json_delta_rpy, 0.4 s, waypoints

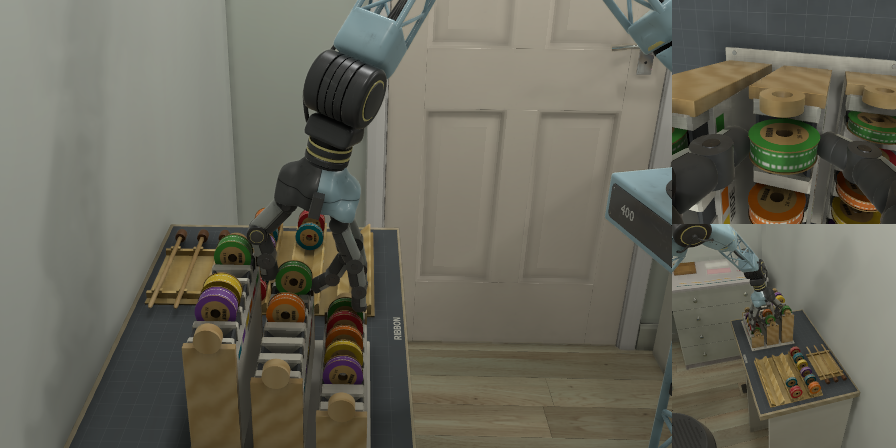R 681 -68 150, 24 -7 -97, -94 25 -25, 46, tips 0 -36 176, 30 97 176, 0 34 178, -30 95 177. Base. Camera 854 929 727, -20 -87 -44, -97 22 0

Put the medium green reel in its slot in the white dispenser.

{"arm": {"position": {"x": 1.8, "y": -1.5, "z": -6.1}, "rotation": {"roll": -0.1, "pitch": -0.1, "yaw": 0.0}, "grip": 0.32, "thumb": {"thumb_x": 0.0, "thumb_y": -1.0, "thumb_z": 0.0}, "index": {"index_x": 0.0, "index_y": -0.4, "index_z": 0.2}, "middle": {"middle_x": 0.0, "middle_y": 1.0, "middle_z": 0.0}, "ring": {"ring_x": 0.0, "ring_y": 0.6, "ring_z": -0.4}}}
